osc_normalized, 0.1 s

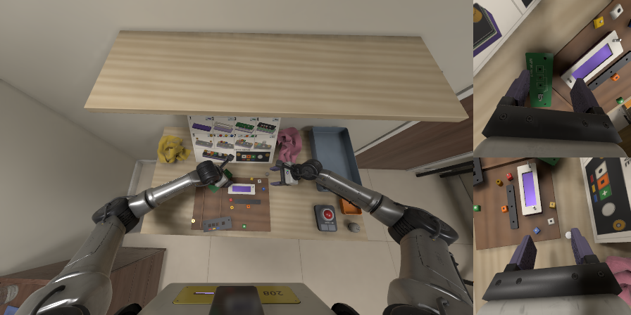R 403 -180 99, 2 67 -75, 100 -3 0, 62. L 404 59 72, 11 -31 -95, -80 -59 10, 72. Base. Head 0 69. Camera 216 0 832, 36 0 -93, 0 -100 0

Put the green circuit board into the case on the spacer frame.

[0.000, 0.000, 0.000, 0.000, 0.000, 0.000, -0.31, 0.016, 0.027, -0.005, 0.027, 0.020, 0.061, -0.53, 0.000, 0.000, 0.000, 0.000, 0.000]
